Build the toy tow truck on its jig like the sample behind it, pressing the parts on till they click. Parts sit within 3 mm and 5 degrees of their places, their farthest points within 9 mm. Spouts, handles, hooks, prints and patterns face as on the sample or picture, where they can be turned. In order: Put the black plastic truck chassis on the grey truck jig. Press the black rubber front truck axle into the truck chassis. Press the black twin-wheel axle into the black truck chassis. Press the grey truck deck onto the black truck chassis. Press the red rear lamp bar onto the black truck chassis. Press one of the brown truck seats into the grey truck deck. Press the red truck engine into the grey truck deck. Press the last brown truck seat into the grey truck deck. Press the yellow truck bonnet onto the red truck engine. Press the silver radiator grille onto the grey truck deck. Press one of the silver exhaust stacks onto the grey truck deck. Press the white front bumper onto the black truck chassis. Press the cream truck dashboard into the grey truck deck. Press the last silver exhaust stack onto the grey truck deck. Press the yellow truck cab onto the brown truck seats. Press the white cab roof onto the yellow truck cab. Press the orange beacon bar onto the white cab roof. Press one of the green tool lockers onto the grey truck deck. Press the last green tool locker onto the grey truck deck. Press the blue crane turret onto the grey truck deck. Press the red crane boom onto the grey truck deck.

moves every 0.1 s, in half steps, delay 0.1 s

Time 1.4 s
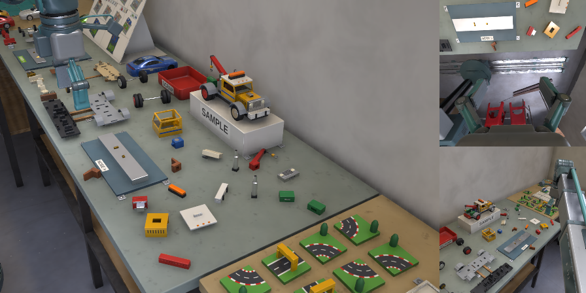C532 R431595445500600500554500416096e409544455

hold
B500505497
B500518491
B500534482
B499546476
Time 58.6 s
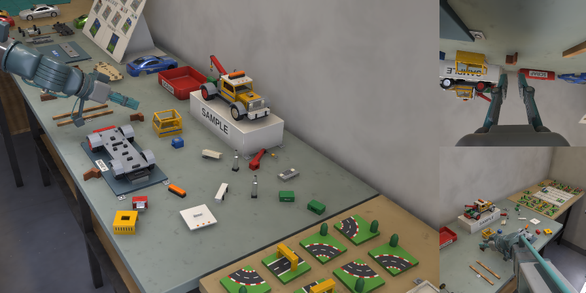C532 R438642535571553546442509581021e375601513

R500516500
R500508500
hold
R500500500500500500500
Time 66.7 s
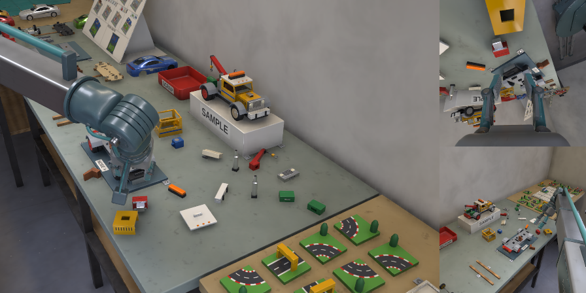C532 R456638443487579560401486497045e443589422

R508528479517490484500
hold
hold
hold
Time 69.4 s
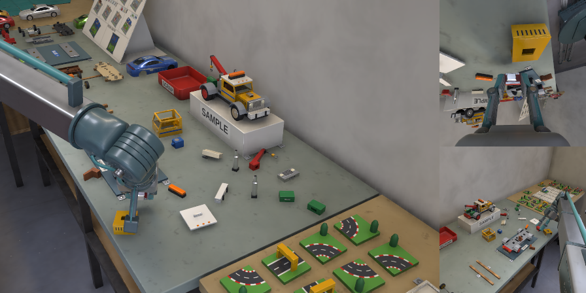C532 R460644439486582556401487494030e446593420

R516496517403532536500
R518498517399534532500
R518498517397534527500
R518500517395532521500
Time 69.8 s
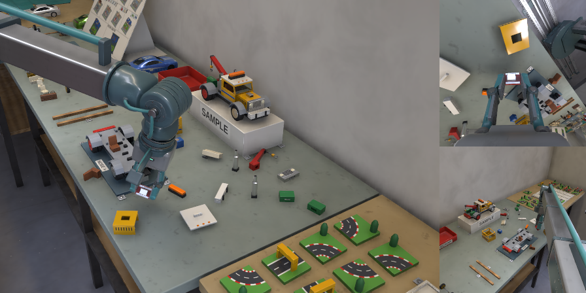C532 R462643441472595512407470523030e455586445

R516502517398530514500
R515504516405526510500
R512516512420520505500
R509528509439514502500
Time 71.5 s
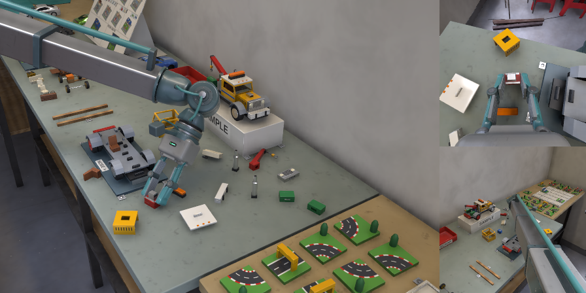C532 R466651445457571444421500561030e467605483

hold
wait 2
R500494500
R500484500
R500472500503500499500
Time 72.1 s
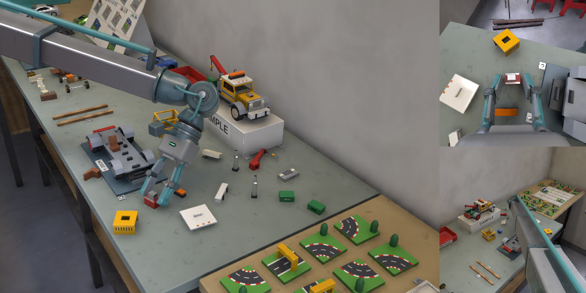C532 R466651445457571444421500561040e467605483

R500460500507500494500
R499462497518500486505
R499470497532500475500
R496484494547500465500
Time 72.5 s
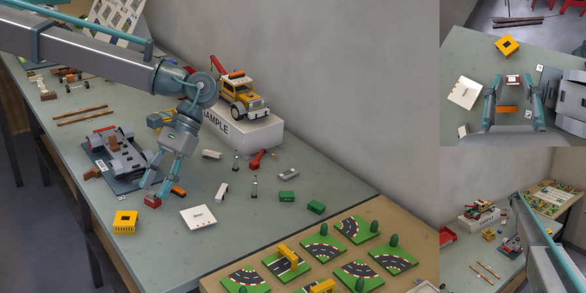C532 R466645445459574447421500561040e466598481

R494492495562500454500
R494494493566500449500
R494496493563500450500
R496498494553500459500
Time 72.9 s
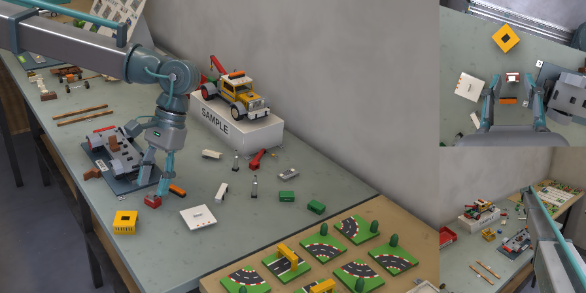C532 R465643444479594473421500561045e454586467

R497498496539500470500
R499498497523500480500
R500500500511500490500
hold
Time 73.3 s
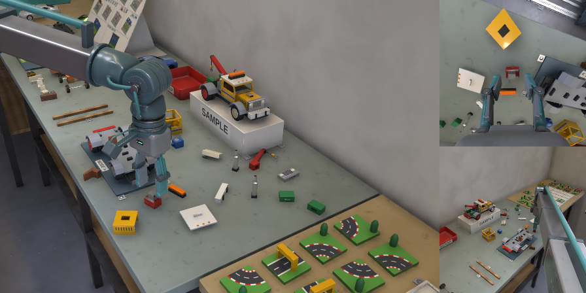C532 R465643443498600498421500561045e443583454

hold
R500500500
hold
R500500500
R500506500
R500514500499502502500
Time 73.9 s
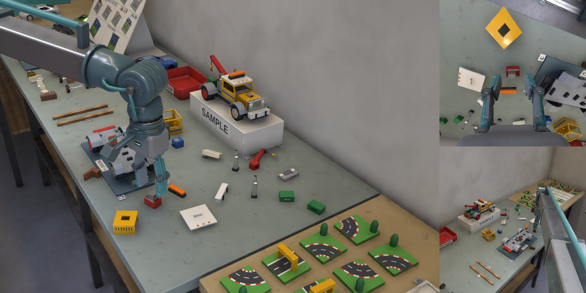C532 R465643443500600500421500561045e442583453

R500526500
R500534500
R500532500
R500526500500500500460
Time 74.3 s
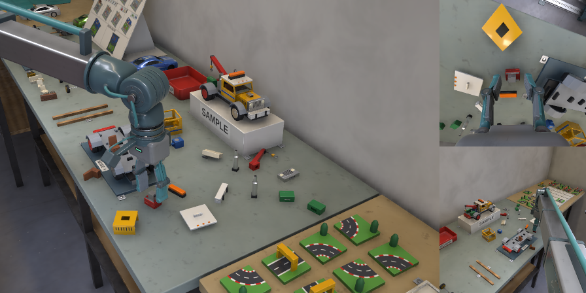C532 R465647443499600500422500562045e442586454

R500516500500500500460
R500510500500500500460
R500504500500500500462
hold
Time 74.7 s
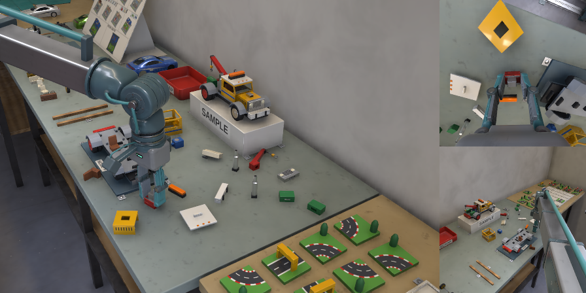C532 R465650443499600500422500562030e442589454

hold
hold
hold
R500492500
R498478504
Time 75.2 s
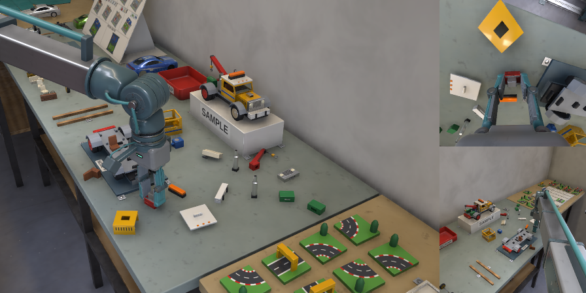C532 R465650443499600500422500562030e443589454

R491452514500504500500
R482430529500510500500
R468422554501520498500
R455428576501528498500
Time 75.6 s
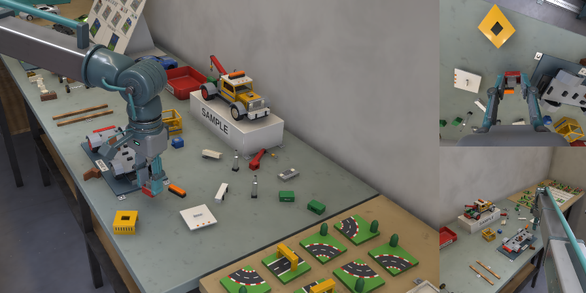C532 R462640448499600500425500566030e440580457

R442452594501536498500
R438472603501538498500
R445488593501534498500
R457496573503526499500
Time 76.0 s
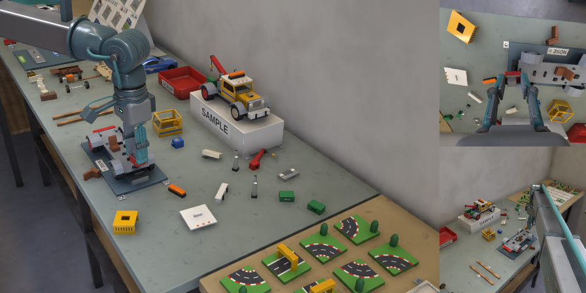C532 R454634462501600500438501578030e432575468

R472502544502516501500
R485508522502510501500
R495514506
R499518502
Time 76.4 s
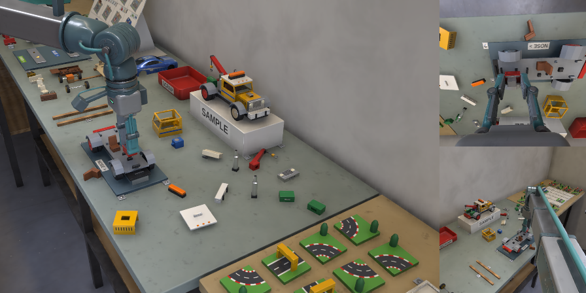C532 R449634469501600501446500584030e425574477

R500516500
hold
hold
hold
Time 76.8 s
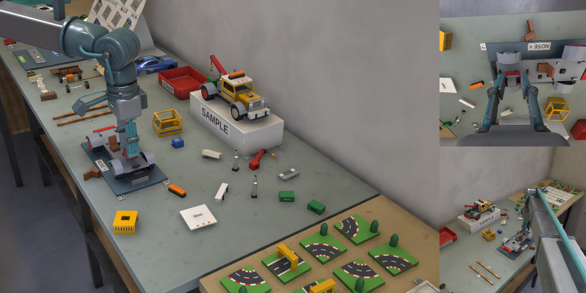C532 R449636469501600501446500584030e425577477

hold
R502504501
R502510501499498497500
R502512501
R500514500
R500512500
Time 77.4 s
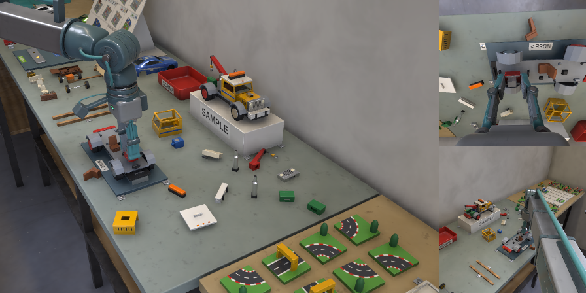C532 R449638469502600500446501584030e425578477

R500512500
R500510500
hold
hold
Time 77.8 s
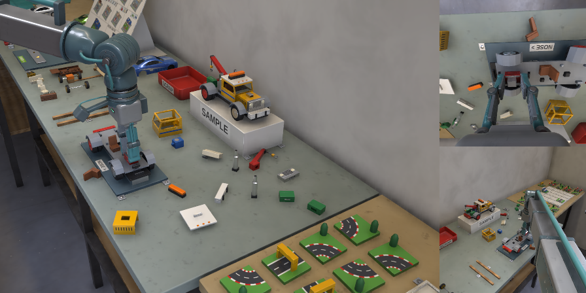C532 R449639469502600500446501584030e425579477

R500512500
R500520500
R500526500
R501532498
R501534498
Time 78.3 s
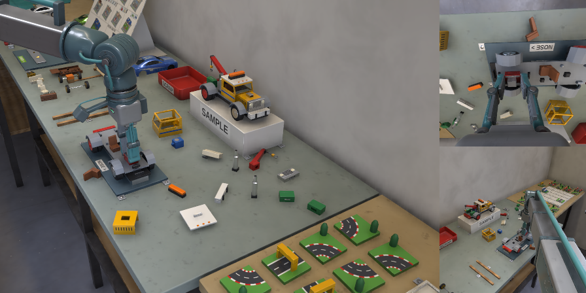C532 R449640469502600500446501584030e425580477

hold
hold
R500516500
R500502500500500500510
R500498500500500500506
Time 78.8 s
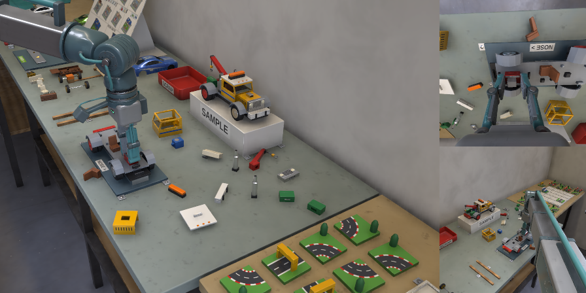C532 R449640469502600500446501584030e425580477

hold
hold
R500496500
R500488500
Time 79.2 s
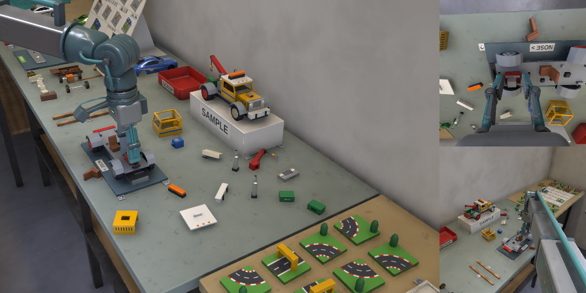C532 R449640469502600500446501584036e425580477

R498476499
R494462499506498496500
R486456498512492493485
R470464493528484482500
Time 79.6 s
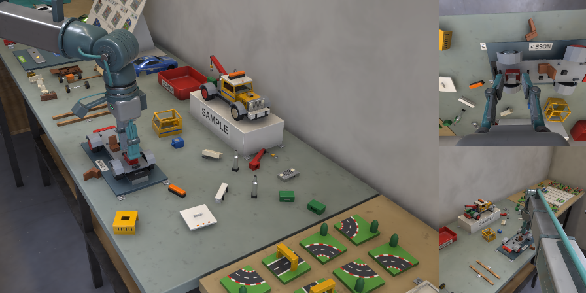C532 R449635469503600502445500584036e423575476

R457478488542478471500
R439494484557470458500
R428500484567464447500
R422504483569462438500
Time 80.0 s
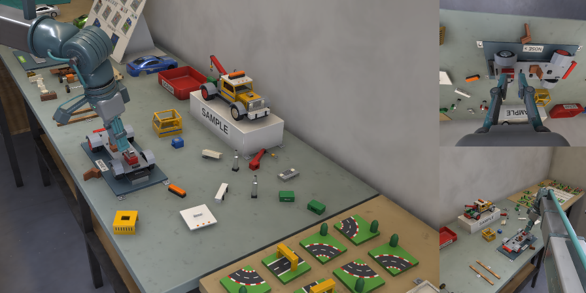C532 R443632468515596522436492576021e412574465

R422506483568466435500
R430516485561472436500
R442528486551478444500
R458548491536484457500
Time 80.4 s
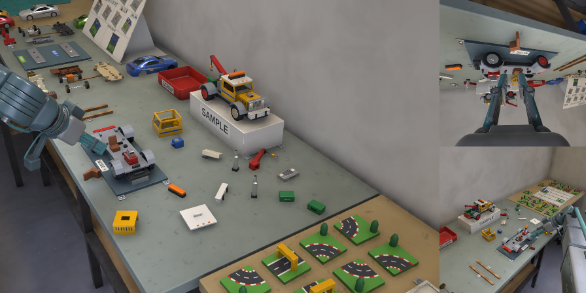C532 R430633465536570561419492558021e389588444

R472562493523490471500
R486558498
R494546499505498494500
R498526499
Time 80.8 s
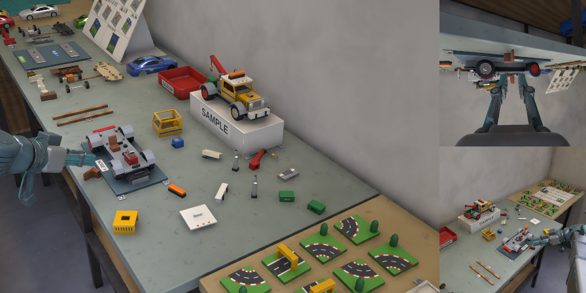C532 R424642464544551574414500551021e380605437

hold
hold
hold
R502504501499500502500
R501512503
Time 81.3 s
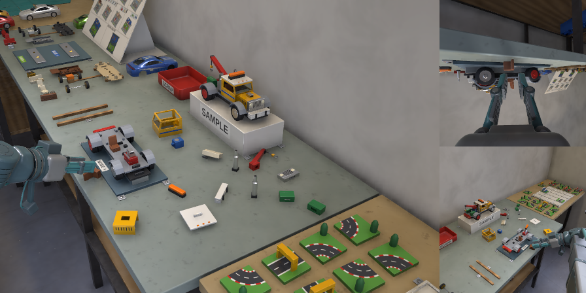C532 R424645464544550575414501551021e380609436

R501522503
R500530500
R500528500
R500522500502500501479
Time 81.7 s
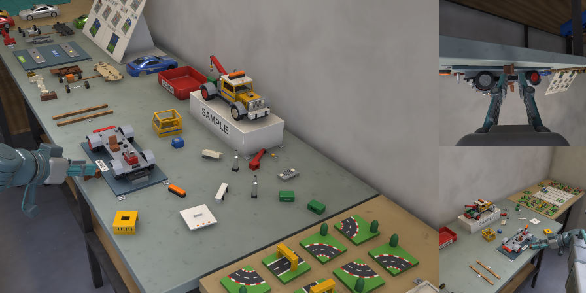C532 R424648464544550574414500551021e381611436

R500514500
R500508500
hold
hold
